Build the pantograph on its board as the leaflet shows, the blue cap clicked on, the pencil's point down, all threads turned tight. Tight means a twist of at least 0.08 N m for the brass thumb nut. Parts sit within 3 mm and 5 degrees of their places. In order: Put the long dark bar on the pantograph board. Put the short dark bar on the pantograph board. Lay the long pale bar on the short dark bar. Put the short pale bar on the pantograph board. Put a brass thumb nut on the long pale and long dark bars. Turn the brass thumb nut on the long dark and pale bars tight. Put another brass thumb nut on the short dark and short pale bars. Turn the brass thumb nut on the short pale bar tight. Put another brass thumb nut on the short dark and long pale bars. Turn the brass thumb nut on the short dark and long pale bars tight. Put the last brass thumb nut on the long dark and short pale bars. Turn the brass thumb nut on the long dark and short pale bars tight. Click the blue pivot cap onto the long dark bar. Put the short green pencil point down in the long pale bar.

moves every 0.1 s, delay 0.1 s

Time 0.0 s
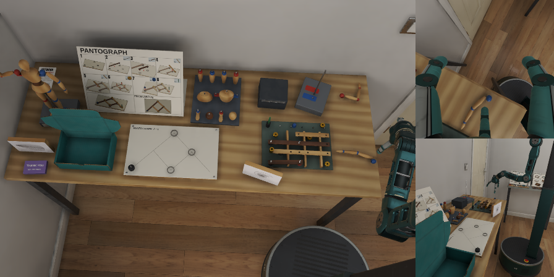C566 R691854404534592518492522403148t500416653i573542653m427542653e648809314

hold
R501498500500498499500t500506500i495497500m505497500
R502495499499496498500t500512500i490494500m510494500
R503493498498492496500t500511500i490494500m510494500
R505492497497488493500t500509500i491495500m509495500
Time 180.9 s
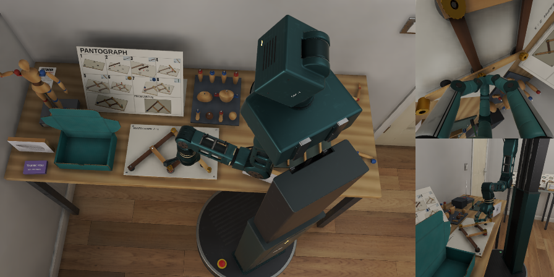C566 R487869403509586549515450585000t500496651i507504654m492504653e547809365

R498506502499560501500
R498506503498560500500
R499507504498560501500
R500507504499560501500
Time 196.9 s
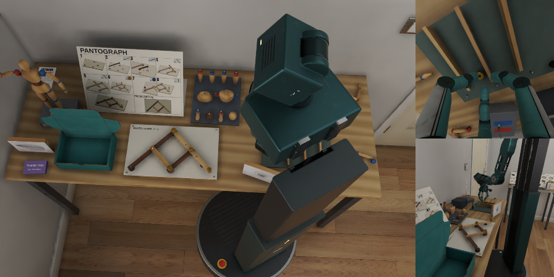C566 R607871419499600501446499584027t500478652i519511653m481511653e558806382

R500503500500500499500
hold
hold
hold
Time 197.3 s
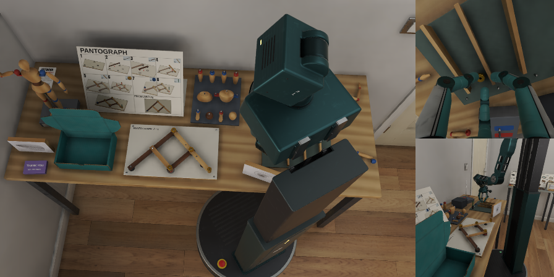C566 R608873419500600500445500584027t500478652i519511653m481511653e558806383

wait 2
R499504499
R499508499
R499511500
R500512500
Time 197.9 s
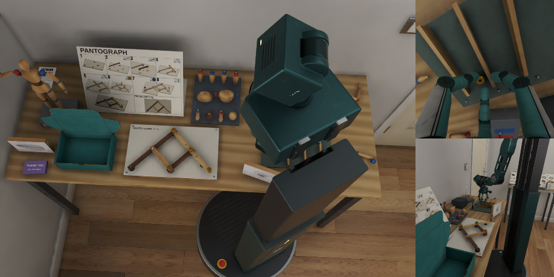C566 R607875419500600500445500584027t500478652i519511653m481511653e558806382

R500510500
R500507500
R500504500
Ri500500499
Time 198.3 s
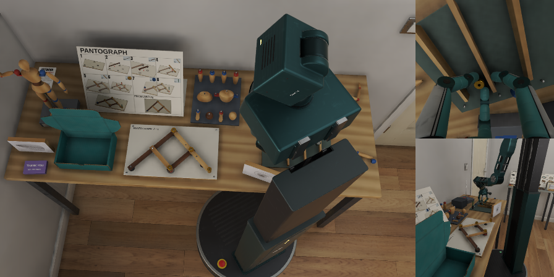C566 R607879419500600500446500584028t500478652i519511653m481511653e558806383

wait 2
Rt500505500m505497500
hold
Rt500505500i501500500
Rt500501499i498499499m503498498
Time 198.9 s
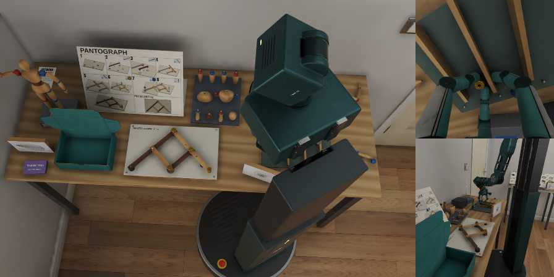C566 R607879419500600500445500584025t500481653i520512652m482510653e558806383

Rt500504498i494496498m508496496
Rt500505497i493496497m509495495
Rm507496497
Rt500506497i495497498
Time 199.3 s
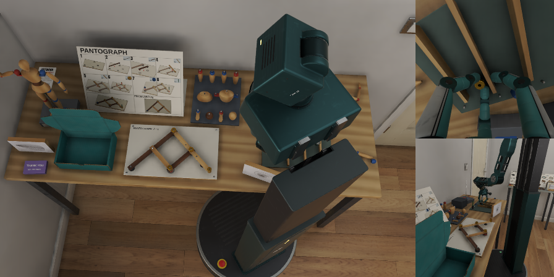C566 R607879419500600500445500584022t500481652i518511652m484509652e558806383

hold
Rt500505498
hold
hold
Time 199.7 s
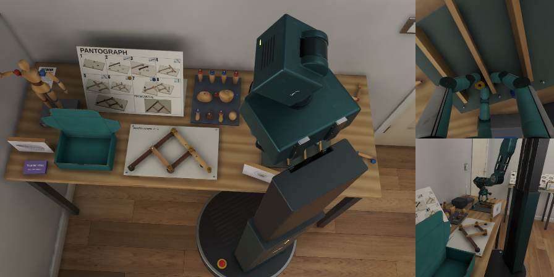C566 R607879419500600500445500584021t500482652i518510651m484509652e558806383

R501499501
R501499503
R500499505
R499499508t500506498i497498499m506495497
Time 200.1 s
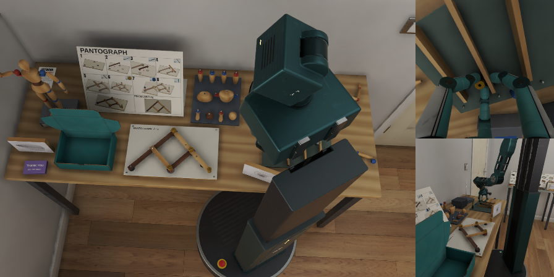C566 R607879419500600500445500584021t500481652i517510651m484509652e558806383

R499500510i498498499m506495497
R498500511m506495497
R498500512t500505498i499498500m506494497
R497500512i497498499m506494497
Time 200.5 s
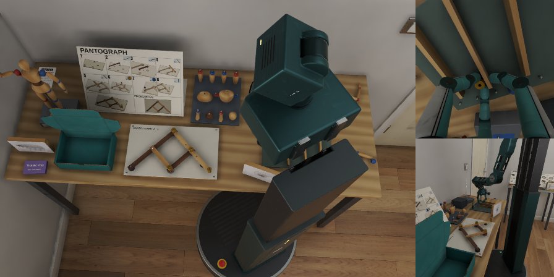C566 R607879423500600500446500584020t500482652i516509651m484509652e559805386

R498499511t500504498i499500500m504496498
R497500510t500503498i501501500m503496498
R498500508m503496498
R499500506t500504498m503496498
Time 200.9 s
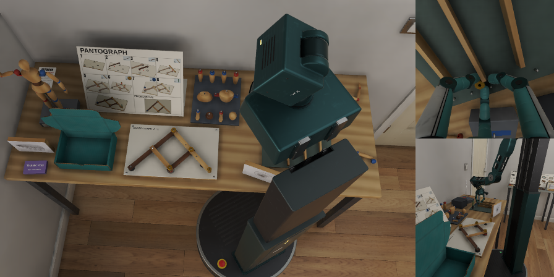C566 R606879428500600500445500584019t500481652i514508650m484509652e560804389

Rm503496498
R499500501m503496498
R499500500m502496498
Rm502496498
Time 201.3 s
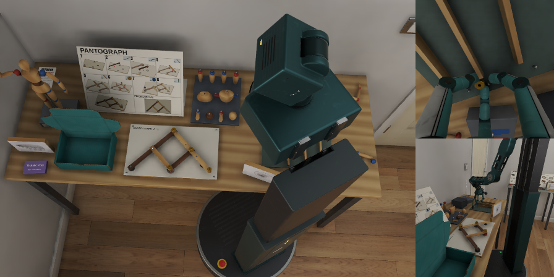C566 R605879429500600500446500584020t500481652i515509651m484509652e561804391

Rm502496499
Rt500502499m501498499
Rt500499500m501500500
R501500500m499500500
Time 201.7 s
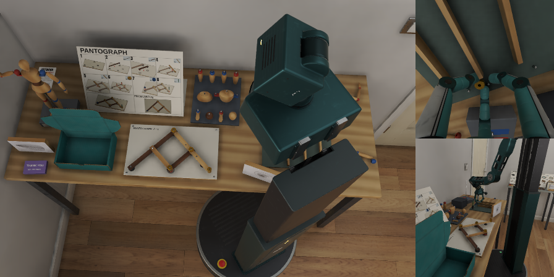C566 R605879429500600500445500584021t500481652i516509651m484509652e561804391

R504500500i499500500
R507500500
R508500500
R507500501
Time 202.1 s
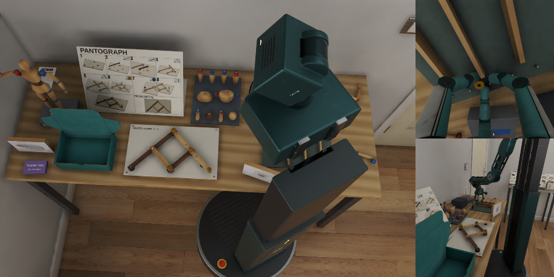C566 R607879429500600500445500584022t500479652i515509651m483510652e562803391

Rm501499500
Rt500501500
hold
Rm501499499
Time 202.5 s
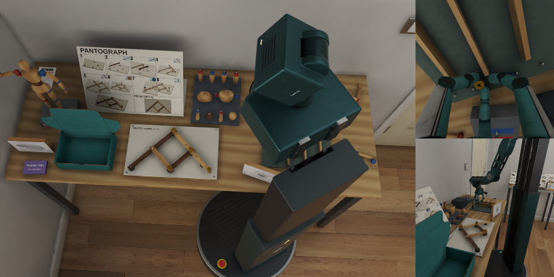C566 R608879430500600500445500584022t500479652i515509651m483510653e563803392

hold
Rt500501499
hold
hold
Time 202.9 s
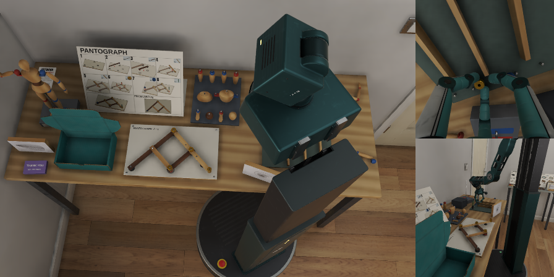C566 R608879429500600500445500584021t500479652i515509651m483510652e563803392

hold
hold
Rt500498500i502501500m499501499
hold
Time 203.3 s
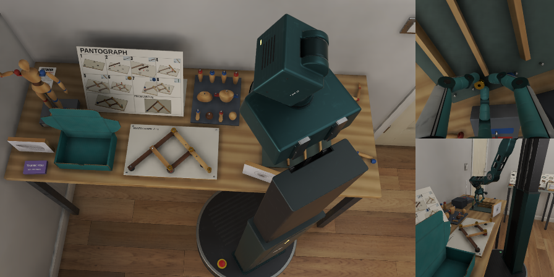C566 R608879429500600500445500584021t500480652i515509651m483510652e563803392

Rt500498500m498501500
Ri502501500m497502500
Ri503501501m497502501
R501500500500499500500t500499501m498501501
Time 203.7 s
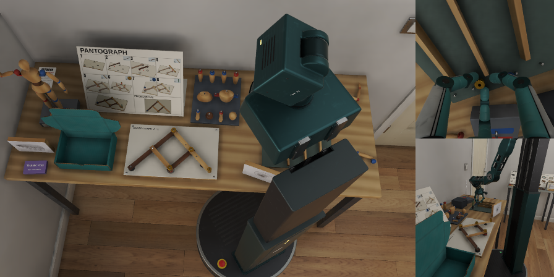C566 R608879429500600500445500584026t500477652i517510651m481511652e563803392

R503500500500497500500i503502502
R505500500500496500500
R506500500500495500500
R507500500500495500500
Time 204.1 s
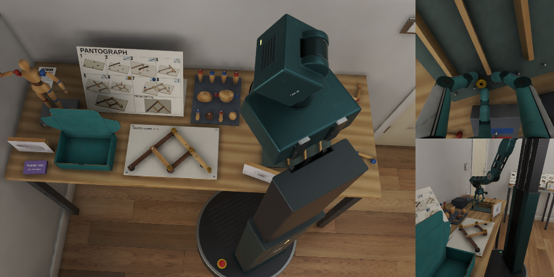C566 R610879429500600500442500582030t500477653i520512652m479512652e563803392

R505500500500496500500
hold
hold
R500500500
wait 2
Rt500506500i496497500m504497500
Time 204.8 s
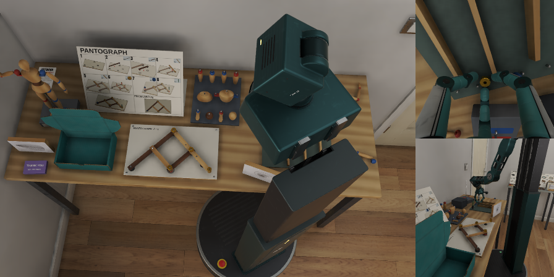C566 R611879430500600500438500579030t500477653i520512653m479512652e563803392

hold
R499500500t500506500i495497500m504497500
Rt500506500i495497500m505497500
Rt500506500i495497500
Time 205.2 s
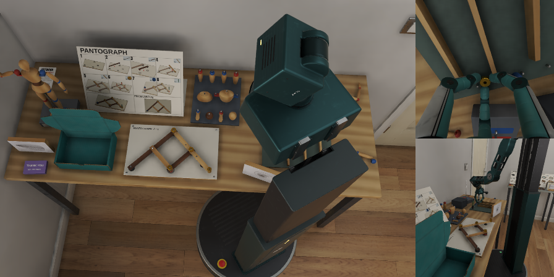C566 R611879430500600500438500579020t500482653i516509653m484509653e563803392

Rt500501500i499500500m505497500
Rt500504498i496498498m503498498
Rt500507496i492495495m507496496
Rt500508496i491495495
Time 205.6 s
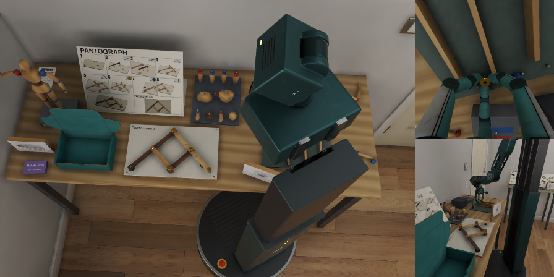C566 R611879430500600500438500579017t500484653i515509653m486508653e563803392

Rt500506497i493496496m506497497
hold
hold
hold
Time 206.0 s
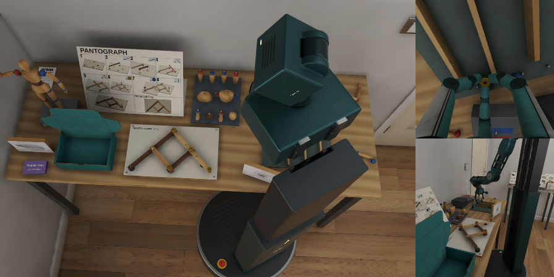C566 R611879430500600500438500579016t500485653i515508652m486508653e563803392

Ri492496497m506496497
hold
Rt500506497
Ri492495496m507496496
R500496500t500507497
